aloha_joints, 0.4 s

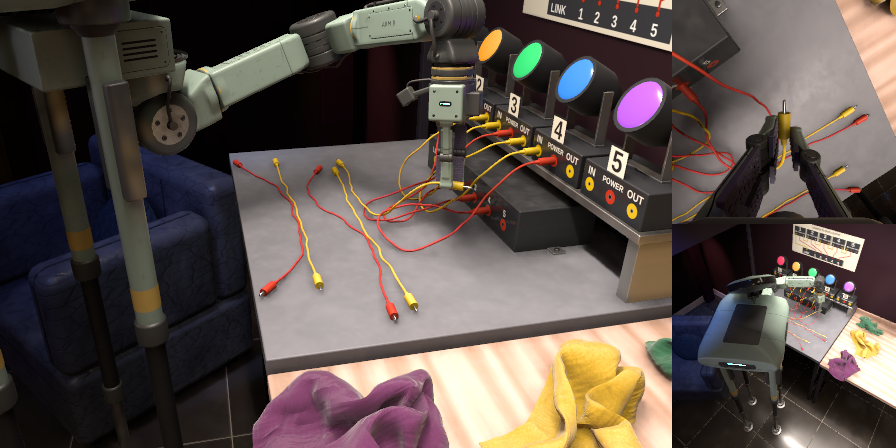R joints -1 104 76 98 -109 -94 -37, 524 -408 150, -8 -12 -99, -89 -44 13, 12. Torso joints 619. Base. Camera -224 -979 516, 60 67 -44, 75 -66 0
[-0.017, 1.813, 1.326, 1.711, -1.911, -1.642, -0.654, 0.10, 0.619, 0.000, 0.000, 0.000]

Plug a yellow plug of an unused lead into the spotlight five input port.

[0.168, 1.844, 1.406, 1.339, -1.880, -1.545, -0.970, 0.00, 0.619, 0.000, 0.000, 0.000]
